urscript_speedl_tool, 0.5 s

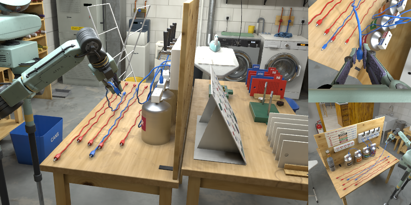R -140 366 1093, 26 81 53, 79 -50 37, 15. Base. Camera 1458, 1 36 93, 100 -3 0

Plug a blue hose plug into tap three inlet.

speedl(in_tool([0.057, 0.141, 0.017, -0.66, 0.35, -0.59]), a=5)
rq_move(255)
set_base([0.000, 0.000, 0.000])
